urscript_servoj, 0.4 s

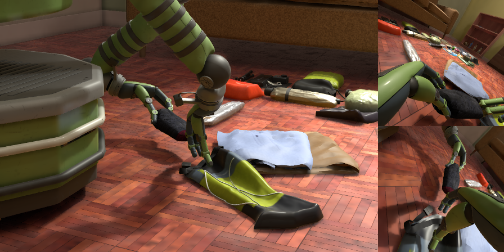R joints -52 118 -36 42 -96 -49 45, 457 316 36, 15 3 -99, -63 77 -7, 77, tips 15 -4 144, 23 88 144, 6 88 144. L joints 43 102 -44 108 -22 -115 79, 278 470 75, 75 -40 -53, -47 -88 0, 32, tips 12 -10 146, 24 -56 145, 6 -57 146. Torso joints 10. Camera 948 -1071 552, -34 89 -29, 93 37 3
servoj([-0.9065, 2.0550, -0.6329, 0.7401, -1.6806, -0.8624, 0.7912]) # right
rq_move(89) # right
set_thumb([0.015, -0.004, 0.144]) # right
set_index([0.023, 0.088, 0.144]) # right
set_middle([0.006, 0.088, 0.144]) # right
servoj([0.7518, 1.7812, -0.7642, 1.8894, -0.3893, -2.0142, 1.3717]) # left
rq_move(186) # left
set_thumb([0.012, -0.010, 0.146]) # left
set_index([0.024, -0.056, 0.145]) # left
set_middle([0.006, -0.057, 0.146]) # left
set_torso([0.010])

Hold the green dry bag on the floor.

servoj([-0.7611, 2.0661, -0.3749, 0.6312, -2.0599, -0.7542, 0.8818]) # right
set_thumb([0.015, -0.007, 0.143]) # right
set_middle([0.006, 0.088, 0.143]) # right
servoj([0.7527, 1.7823, -0.7639, 1.8873, -0.3898, -2.0147, 1.3722]) # left
rq_move(219) # left
set_thumb([0.015, -0.029, 0.147]) # left
set_index([0.021, -0.042, 0.139]) # left
set_middle([0.005, -0.046, 0.141]) # left
